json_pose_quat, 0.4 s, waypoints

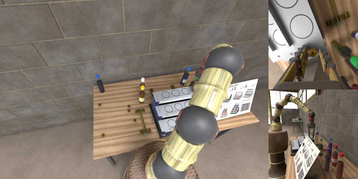R 347 -592 969, -1 0 -100, 77 -63 -1, 33. Base. Camera 42 146 1720, 55 -31 -77, -50 -87 0
{"arm": {"position": [0.347, -0.592, 0.969], "rotation": [0.002, -0.904, -0.427, 0.002], "gripper": 0.033}, "base": [0.000, 0.000, 0.000]}

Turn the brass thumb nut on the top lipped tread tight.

{"arm": {"rotation": [0.002, -0.893, -0.450, 0.002], "gripper": 0.012}, "base": [0.000, 0.001, 0.000]}
